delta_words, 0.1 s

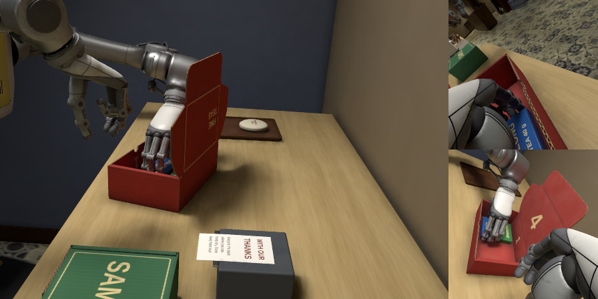R -207 281 830, 0 100 0, 74 0 67, 29, tips 15 28 134, 26 73 135, 7 73 135, -11 43 72. L -128 445 1079, 0 100 0, 30 0 95, 95, tips 10 4 134, 25 -107 136, 6 -107 135, -11 -107 131. Base. Camera 473, 2 35 94, 100 -6 0

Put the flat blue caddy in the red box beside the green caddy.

R right 0 tipaway 0t500500500r500500500 L right 0 open 6t500503500i500497500m500496500r500496500 B500500500
